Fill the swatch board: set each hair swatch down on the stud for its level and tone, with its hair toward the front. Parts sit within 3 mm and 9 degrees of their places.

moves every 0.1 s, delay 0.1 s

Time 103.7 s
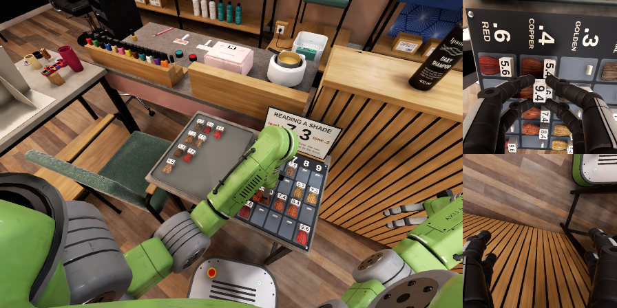C556 R634653290500600500402500519126t518426647i518574647m482574647r482426647e571612251 L524656320499600500540500592013t519515647i518485647m482485646r482514646e469617272 E510556

L552499480
L553499480500501499500
L551500481
L545504483
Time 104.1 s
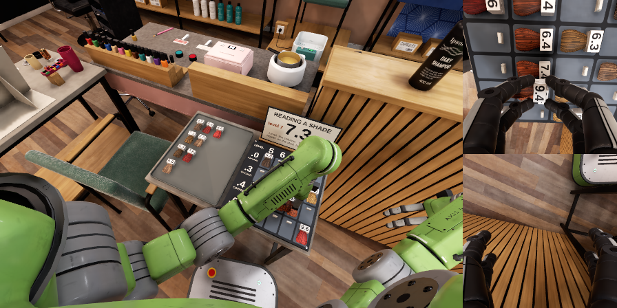C556 R634653290500600500402500519126t518426647i518574647m482574647r482426647e571612251 L547656311499600500542500591013t519515647i518485647m482485646r482514646e483616274 E510556

L535508486
L520511492
L507511497
L500507500
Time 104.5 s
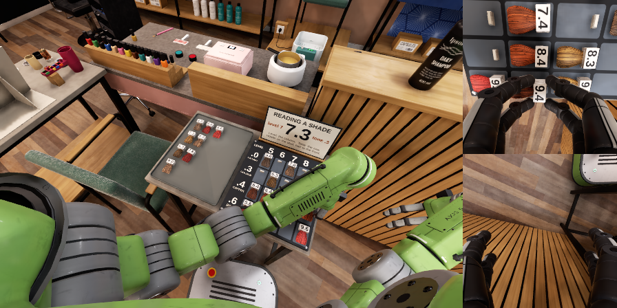C556 R633653290500600500402500519126t518426647i518574647m482574647r482426647e570612251 L561659306499600500542500591013t519515647i518485647m482485646r482514646e494615275 E510556

hold
hold
hold
L499501499499500500500
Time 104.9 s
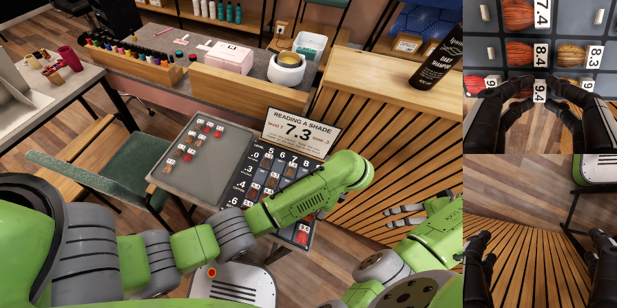C556 R634653290500600500402500518126t518426647i518574647m482574647r482426647e570612251 L562661306500600500542500591013t519515647i518485647m482485646r482514646e494617274 E510556

L499503500499499500500
L499504500499499500500
L499504500
L499505499
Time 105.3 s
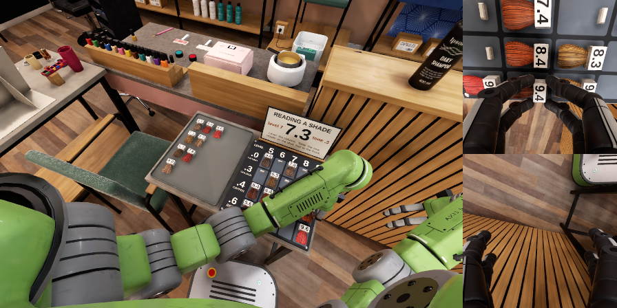C556 R634653290500600500402500519126t518426647i518574647m482574647r482426647e570612251 L562663306500600499542501591013t519515647i518485647m482485646r482514646e494617275 E510556

L499505499
L499503499
hold
hold
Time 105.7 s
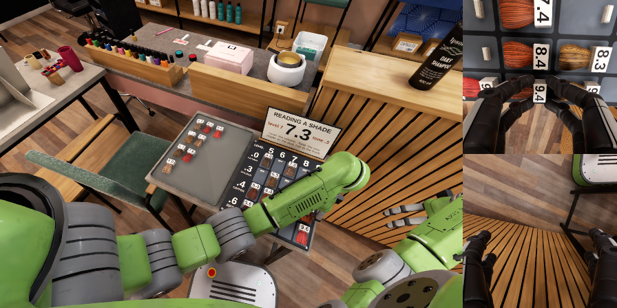C556 R634653290500600500402500518126t518426647i518574647m482574647r482426647e570612251 L562665306500600499542501591013t519515647i518485647m482485646r482514646e494618275 E510556

Lt500499500i500502499m500501500r500499500
Lt500499500i500500501m500499500r500499500
Lt500501500i500499500r500501500
Lt500502500i500498500m500498500r500502500
Lt500503500i500498500m500497500r500503500
Lt500503500i500497500m500497500r500503500
Li500497500m500499500
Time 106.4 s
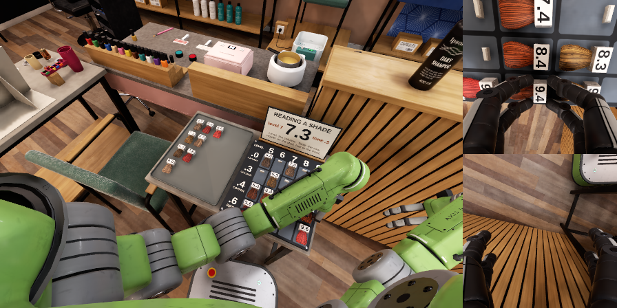C556 R634653290500600500402500518126t518426647i518574647m482574647r482426647e570612251 L562665306500600499542501591018t519517647i518483647m482482646r482517646e493618275 E510556

Li500497500m500499500
Lt500501500r500501500
hold
L499495499
L499488499i500499500
L494483505
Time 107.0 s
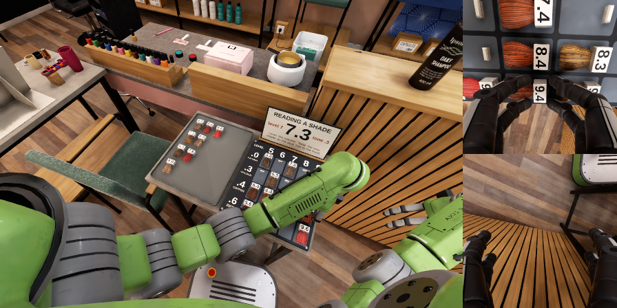C556 R634653290500600500402500518126t518426647i518574647m482574647r482426647e570612251 L562665306500600499542501591023t519519647i518481647m482481646r482519646e493618275 E510556

L485482516
L475486527500499500500
L468493535r500501500
L464499539500499500500
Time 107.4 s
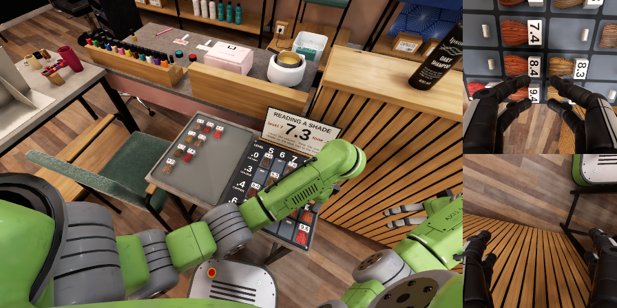C556 R633653290500600500402500518126t518426647i518574647m482574647r482426647e570612251 L557658312500600499541501591024t519519647i518480647m482481646r482519646e491615277 E510556

L463500540
L464499540501499501500
L464499539501499501500
L464499539
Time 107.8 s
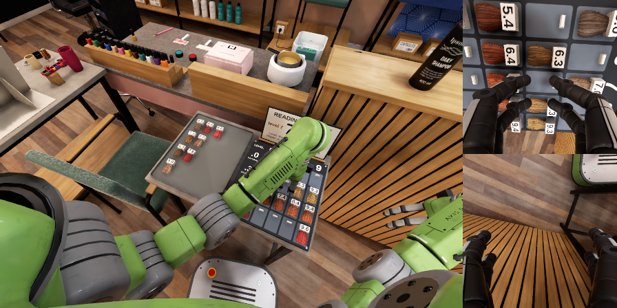C556 R634653290500600500402500518126t518426647i518574647m482574647r482426647e571612251 L542657329500600499540501592024t519519647i518480647m482481646r482520646e484615283 E510556

L463499540500499500500
L463500540501498500500
L463500540
L464499540501499501500
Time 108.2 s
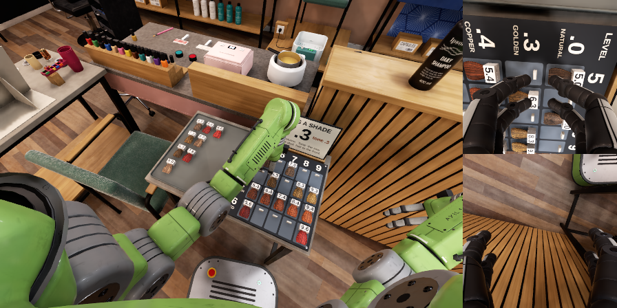C556 R634653290500600500402500519126t518426647i518574647m482574647r482426647e571612251 L527657346501600499538501592024t519519647i518480647m482481646r482520646e479614290 E510556

L464498540
L463499540501499500500
L463499540501498500500
L464499539
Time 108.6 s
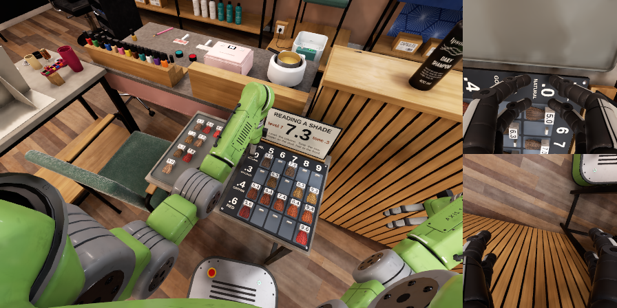C556 R634653289500600500402500519126t518426647i518574647m482574647r482426647e571612251 L514657361500600499537501593024t519519647i518480647m482481646r482520646e474611299 E510556

L464499539501499500500
L463499540501499500500
L463499540501499500500
L466500537501499500500
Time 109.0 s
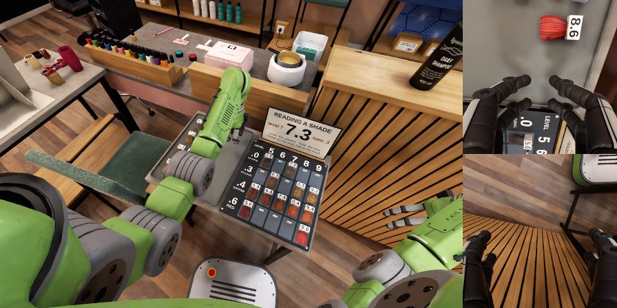C556 R634653289500600500402500519126t518426647i518574647m482574647r482426647e571612251 L499658378500600499536501593024t519519647i518480647m482481646r482520646e470607310 E510556

L471503532
L478506523502499500500
L487508513502498500500
L494507505
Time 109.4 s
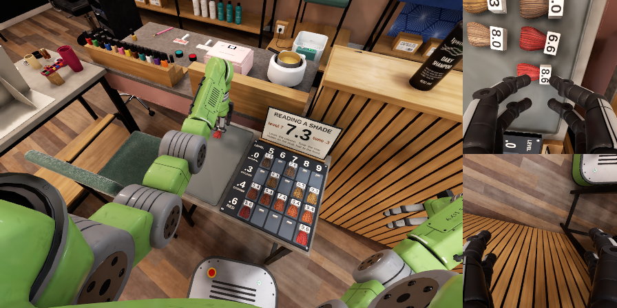C556 R634653289500600500402500518126t518426647i518574647m482574647r482426647e571612250 L485659394500600499534501594024t519519647i518480647m482481646r482520646e466600320 E510556

L498503501
hold
hold
L499504500500502500500
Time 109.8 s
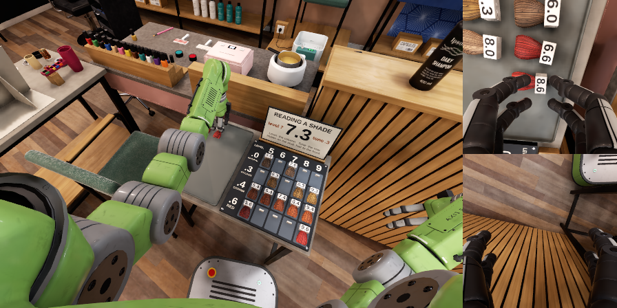C556 R634653289500600500402500519126t518426647i518574647m482574647r482426647e571612250 L484661396500600500533500594024t519519647i518480647m482481646r482520646e465601321 E510556

L498508501500503500500
L498509500
L499508499
L499507499
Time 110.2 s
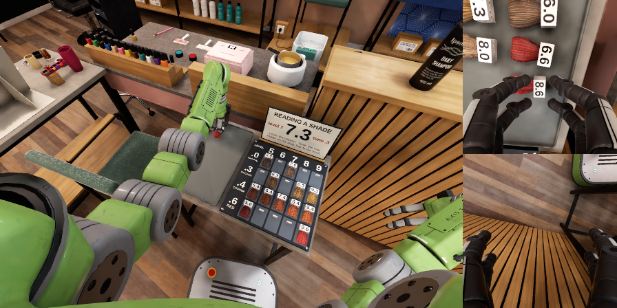C556 R634653289500600500402500518126t518426647i518574647m482574647r482426647e571612250 L483664397500600500535500594024t519519647i518480647m482481646r482520646e465601321 E510556

L499504499
hold
hold
hold
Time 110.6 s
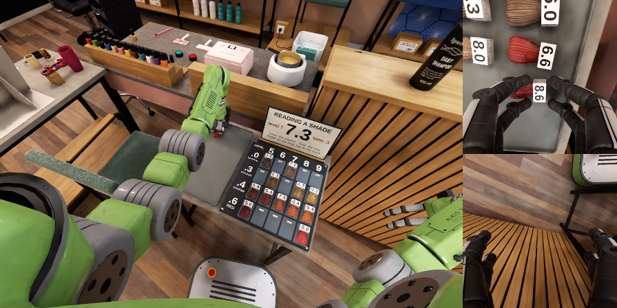C556 R634653289500600500402500519126t518426647i518574647m482574647r482426647e571612250 L483666397500600500535500594024t519519647i518480647m482481646r482520646e465602321 E510556

Lt500495499i500506499m500504500r500495500
Lt500495499
Lt500496500i500505500m500504500
Lt500498500i500503499m500503499r500497499
Li500503499
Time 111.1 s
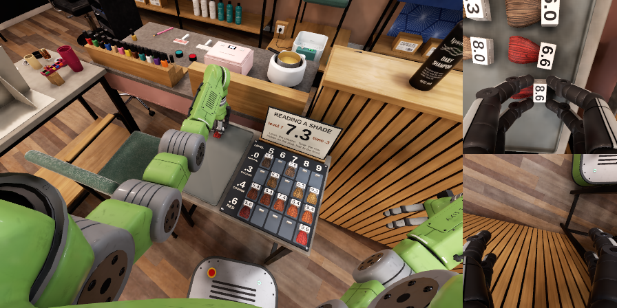C556 R634653289500600500402500518126t518426647i518574647m482574647r482426647e571612250 L483666397500600500535500594015t519515646i518484647m482484646r482516647e465602321 E510556

Lt500497499i500504499m500503499r500497499
L499496499m500502500
L499489499
L502480494
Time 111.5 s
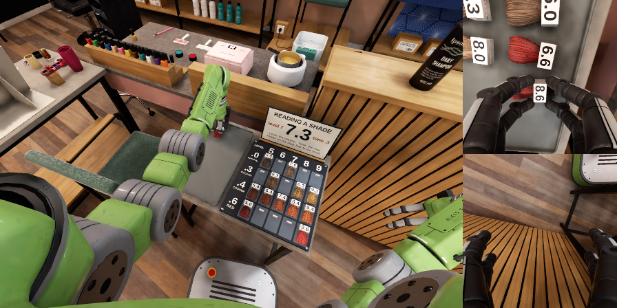C556 R634653289500600500402500519126t518426647i518574647m482574647r482426647e571612250 L483666397500600500535500593014t519515646i518485647m482485646r482515646e465602321 E510556

L508474484
L515477472500501500500
L522487461
L526496454
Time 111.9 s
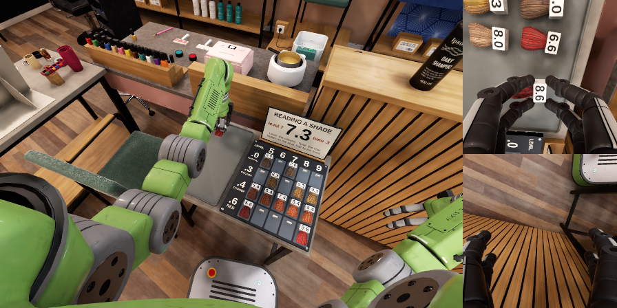C556 R634653289500600500402500518126t518426647i518574647m482574647r482426647e571612250 L487657391500600501536499593014t519515646i518485647m482485646r482515646e466603316 E510556

L528500451499501500500
L528500451
L527500451498501500500
L527500452498501500500
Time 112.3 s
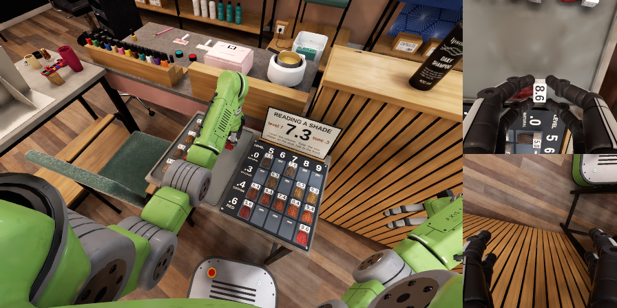C556 R634653289500600500402500519126t518426647i518574647m482574647r482426647e571612251 L498656372500600501537499593014t519515646i518485647m482485646r482515646e469611301 E510556

L528500452499502500500
L528500451
L527500451499501500500
L527500451
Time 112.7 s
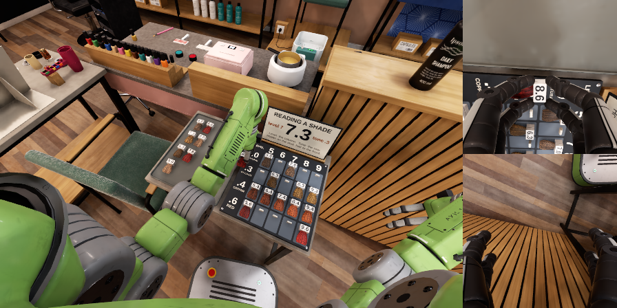C556 R634653289500600500402500518126t518426647i518574647m482574647r482426647e571612251 L510656352500600501539499592014t519515646i518485647m482485646r482515646e470615288 E510556

L528500452499501500500
L528501452499502500500
L528500452
L527500451
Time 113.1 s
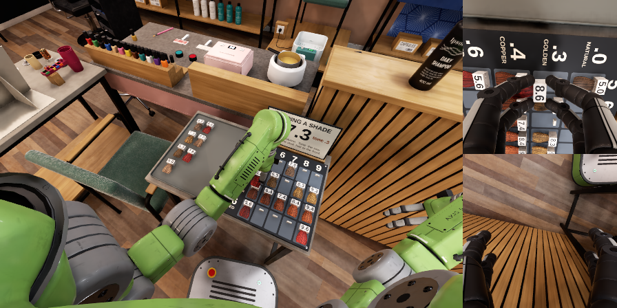C556 R634653290500600500402500519126t518426647i518574647m482574647r482426647e571612251 L522656332500600501540499592014t519515646i518485647m482485646r482515646e471617278 E510556

L527500451499501500500
L527500452
L527500452499501499500
L525502456499501499500
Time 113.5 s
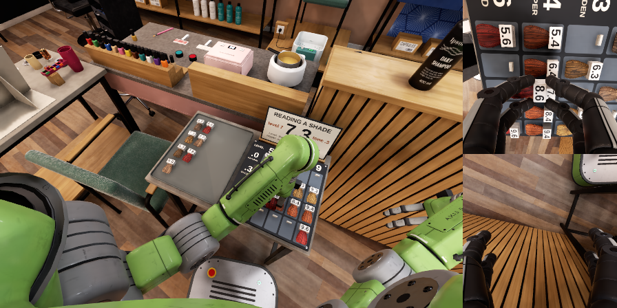C556 R634653290500600500402500519126t518426647i518574647m482574647r482426647e571612251 L533656312499600501541499591014t519515646i518485647m482485646r482515646e473619271 E510556

L521507462
L515511473499501500500
L507512486
L502509495
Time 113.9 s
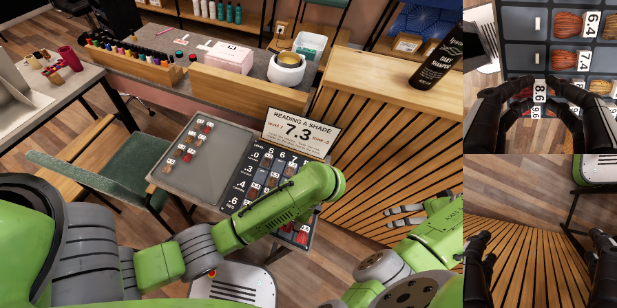C556 R634653290500600500402500519126t518426647i518574647m482574647r482426647e571612251 L543659296499600501543500591014t519515646i518485647m482485646r482515646e476621266 E510556

L499505498
hold
hold
hold
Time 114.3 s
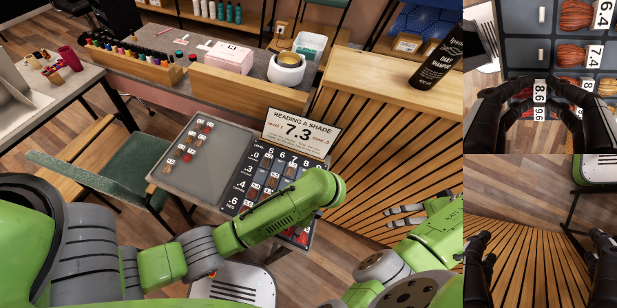C556 R634653290500600500402500518126t518426647i518574647m482574647r482426647e571612251 L543661295500600500543500590014t519515646i518485647m482485646r482515646e476623266 E510556

L499501500500500499500
L498503500
L498504499499499499500
L499505499e499500499
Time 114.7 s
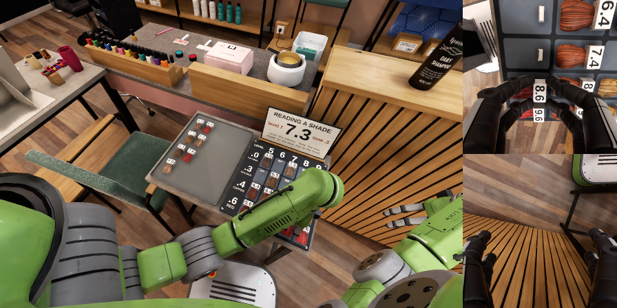C556 R634653290500600500402500519126t518426647i518574647m482574647r482426647e571612251 L543662295501600500543500590014t519515646i518485647m482485646r482515646e476624266 E510556

L499505499e499500499
L499505499e500501499
Le500502499
hold
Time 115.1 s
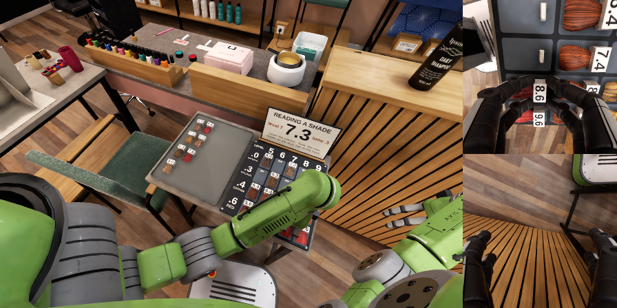C556 R634653290500600500402500519126t518426647i518574647m482574647r482426647e571613251 L543665295501600499542500591013t519515646i518485647m482485646r482515646e475625266 E510556

hold
Lt500498499i500503499r500499500
Lt500499500i500501500m500501500
Lt500501500i500499500m500499500r500501500
Lt500502500i500498500m500498500r500501500
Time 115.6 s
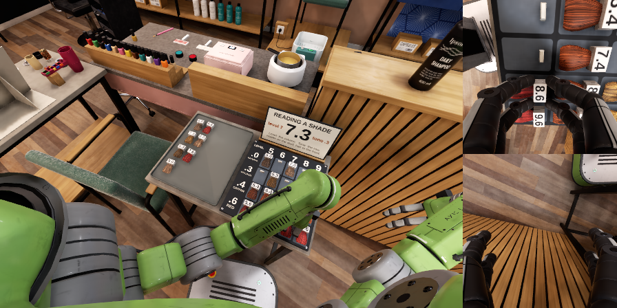C556 R634653290500600500402500519126t518426647i518574647m482574647r482426647e571613251 L543665295501600499542500591014t519515647i518485647m482485647r482515647e475625266 E510556

Lt500502500i500498500m500497500r500502500
Lt500503500i500497500m500497500r500503500
Li500497500
Lt500502500
L499498500m500499500
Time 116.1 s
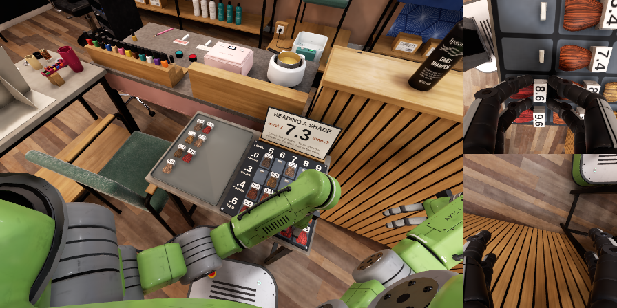C556 R634653290500600500402500519126t518426647i518574647m482574647r482426647e571613251 L543665295501600499542500591020t519518647i518482647m482482647r482518647e475625266 E510556

L499492500r500501500
L497486501
L487483509
L474484519501501500500
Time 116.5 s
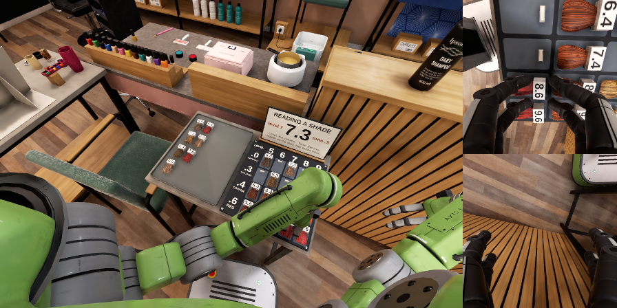C556 R634653290500600500402500519126t518426647i518574647m482574647r482426647e571613251 L543662295501600499542500591023t519519647i518481647m482481647r482519647e475623266 E510556

L463489527
L458496532
L456499534500501501500
L455500535
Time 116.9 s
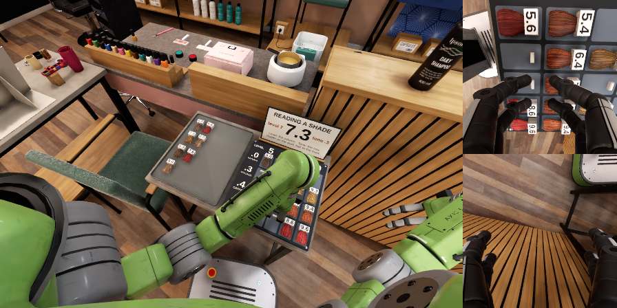C556 R634653290500600500402500518126t518426647i518574647m482574647r482426647e571613251 L530658306502600500543500590023t519519647i518481647m482481647r482519647e468621266 E510556

L455500535500501501500
L455500535
L455500535501501501500
L455500534
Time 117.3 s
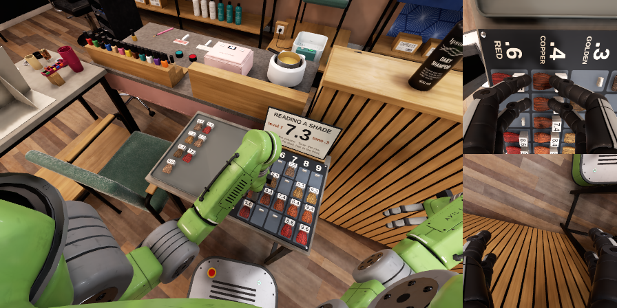C556 R634653290500600500402500519126t518426647i518574647m482574647r482426647e571613251 L511657321501600499544500590023t519519647i518481647m482481647r482519647e461619267 E510556

L455500535501501501500
L455500535
L455499535
L455499535501501500500
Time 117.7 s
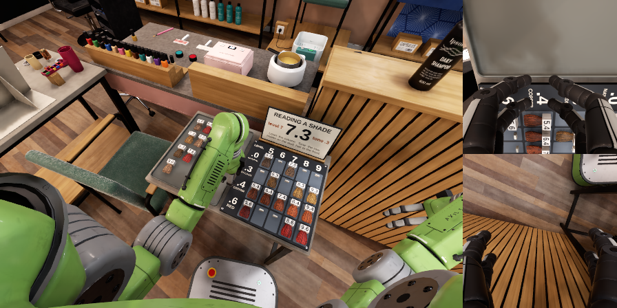C556 R634653290500600500402500519126t518426647i518574647m482574647r482426647e571613251 L493658335501600499545500589023t519519647i518481647m482481647r482519647e458618271 E510556

L455500535
L455500535501501501500
L455499535
L456500534501501501500
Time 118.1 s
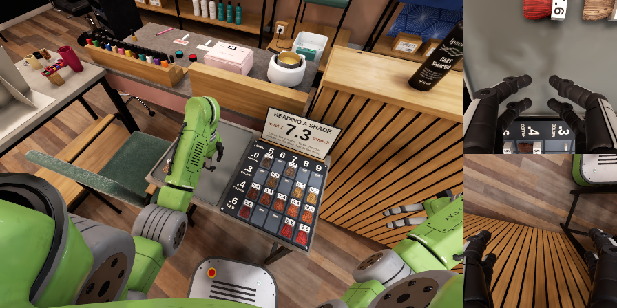C556 R634653290500600500402500519126t518426647i518574647m482574647r482426647e571613251 L475658350501600499546500589023t519519647i518481647m482481647r482519647e455616279 E510556

L460502530
L466504526501501501500
L477507517
L487509509
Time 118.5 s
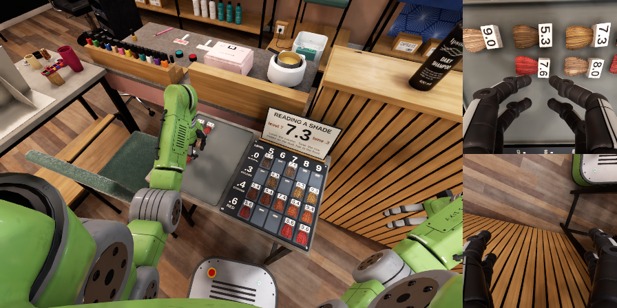C556 R634653289500600500402500518126t518426647i518574647m482574647r482426647e571613251 L459659363500600499547500588023t519519647i518481647m482481647r482519647e452614289 E510556

L495506503
hold
hold
L500500499
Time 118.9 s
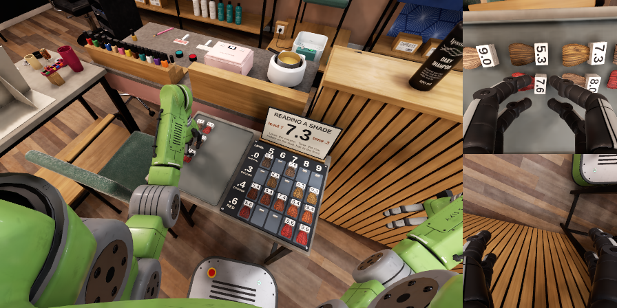C556 R634653289500600500402500519126t518426647i518574647m482574647r482426647e571613251 L455661366500600500547500588023t519519647i518481647m482481647r482519647e451614290 E510556

hold
hold
L499504500500501500500
L499508500500502500500
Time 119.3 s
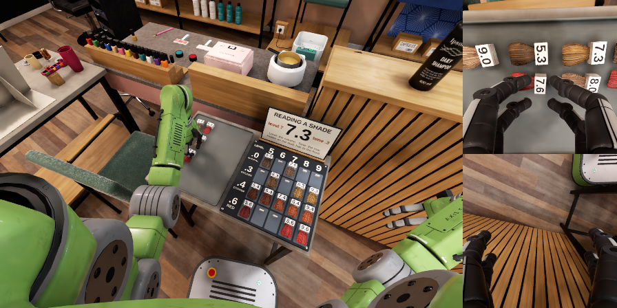C556 R634653289500600500402500519126t518426647i518574647m482574647r482426647e571613251 L455661366500600500548500588023t519519647i518481647m482481647r482519647e451615290 E510556

L498509500
L499508500
L499507500
L500504499
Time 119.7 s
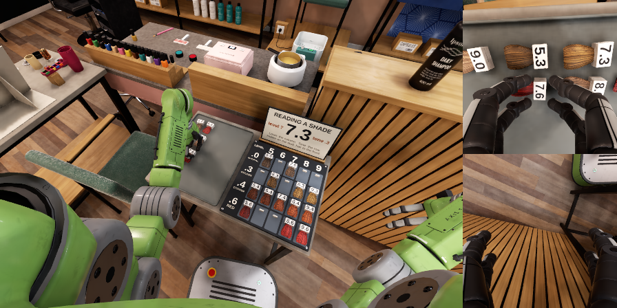C556 R634653289500600500402500519126t518426647i518574647m482574647r482426647e571613251 L455665366500600500549500587023t519519647i518481647m482481647r482519647e451616290 E510556

L499502499
hold
L499500499
hold
Lt500497500i500503500m500503500r500497500
Lt500495500i500505500m500505500r500495500
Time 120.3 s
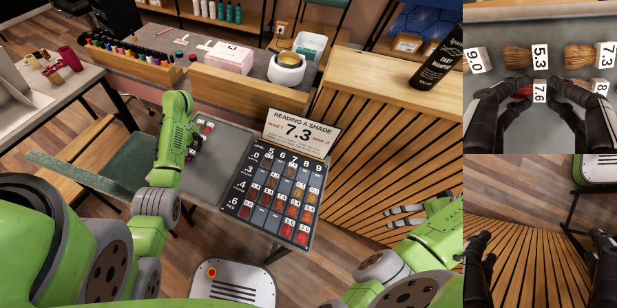C556 R634653289500600500402500519126t518426647i518574647m482574647r482426647e571613251 L455666366500600500549500587023t519519647i518481647m482481647r482519647e451617290 E510556

Lr500495500
Lt500498499i500504499m500504499r500496499
L500498499t500498499i500504498m500503499r500497499
L500491499
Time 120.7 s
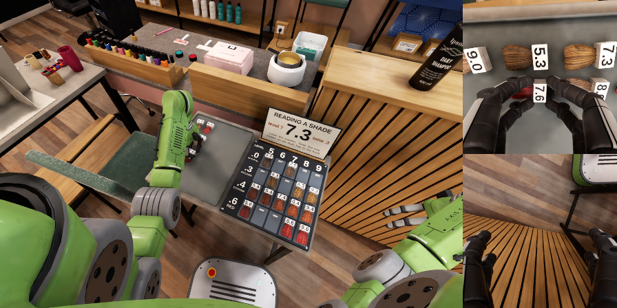C556 R634653289500600500402500519126t518426647i518574647m482574647r482426647e571613251 L455666366500600500549500587015t519515647i518485647m482485647r482515647e451617290 E510556

L501484498i500503499
L509477491
L520475482
L532482471
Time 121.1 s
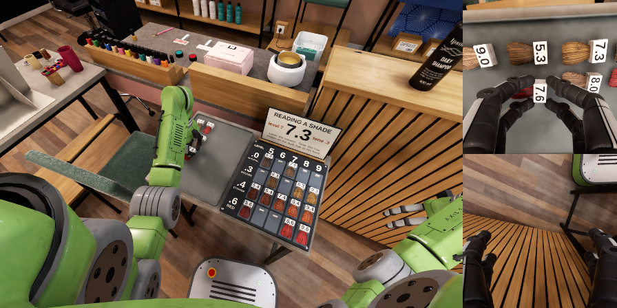C556 R634653289500600500402500518126t518426647i518574647m482574647r482426647e571613251 L457661365500600500549500587014t519515646i518485646m482485646r482515646e451615289 E510556

L540493465
L543499462499499500500
L544500462
L544500462499498499500
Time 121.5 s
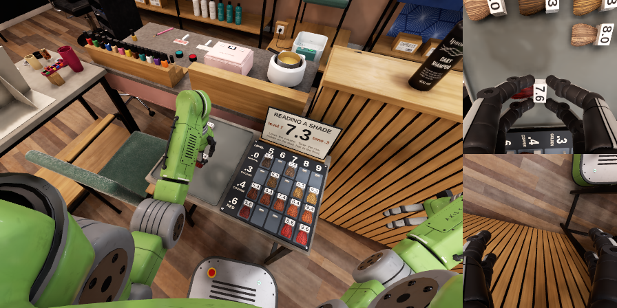C556 R634653290500600500402500519126t518426647i518574647m482574647r482426647e571613251 L472656352499600501549500587014t519515646i518485646m482485646r482515646e455615279 E510556

L544500461
L544500461499499499500
L544500461499499499500
L544500462499498499500
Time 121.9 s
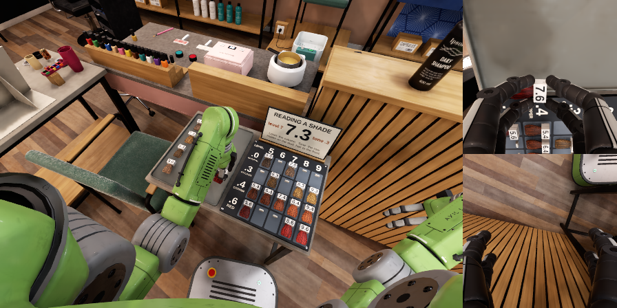C556 R634653290500600500402500519126t518426647i518574647m482574647r482426647e571613251 L491656336499600501547500588014t519515646i518485646m482485646r482515646e457617270 E510556

L544500462
L544500461499499499500
L543500461500499499500
L543500462500498499500
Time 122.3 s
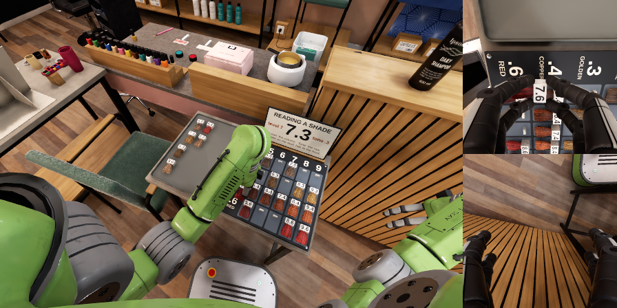C556 R634653290500600500402500519126t518426647i518574647m482574647r482426647e571613251 L509656320499600500545500589014t519515646i518485646m482485646r482515646e460619266 E510556

L543501462
L539504465499499499500
L533508471499499499500
L520512482
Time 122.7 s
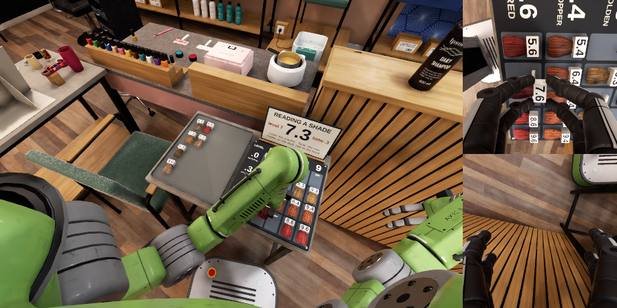C556 R634653290500600500402500519126t518426647i518574647m482574647r482426647e571613251 L527657305499600501543500590014t519515646i518485646m482485646r482515646e466620265 E510556

L508512491
L501508497
hold
hold
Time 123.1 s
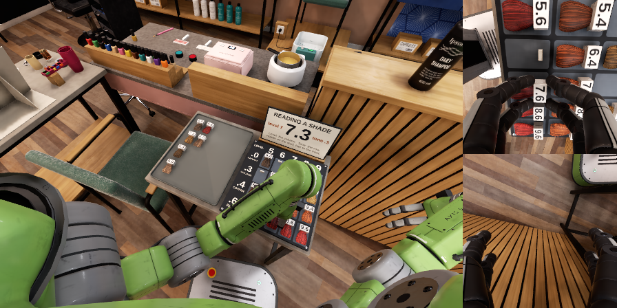C556 R634653290500600500402500518126t518426647i518574647m482574647r482426647e571613251 L532661300500600500543500590014t519515646i518485646m482485646r482515646e468624265 E510556

hold
L499502499500500499500
L499504498499500498500
L499505498
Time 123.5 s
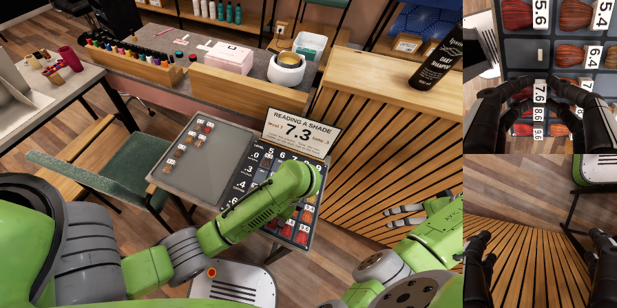C556 R634653290500600500402500518126t518426647i518574647m482574647r482426647e571613251 L532662300501600500543500590014t519515646i518485646m482485646r482515646e468624265 E510556

L499504499e499500499
L499505499e500499499
L499506499e500501499
Le500502500
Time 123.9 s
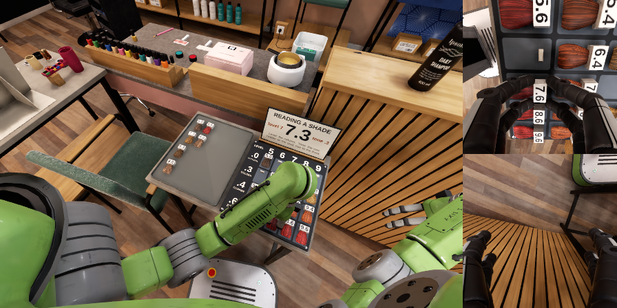C556 R634654290500600500402500519126t518426647i518574647m482574647r482426647e571613251 L532665300502600499543500590014t519515646i518485646m482485646r482515646e467626265 E510556

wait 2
Lt500499500i500501500
Lm500501500r500499500
Lt500501500i500499500m500499500r500501500
Li500499500m500498500r500502500
Lt500502500i500498500m500498500r500502500
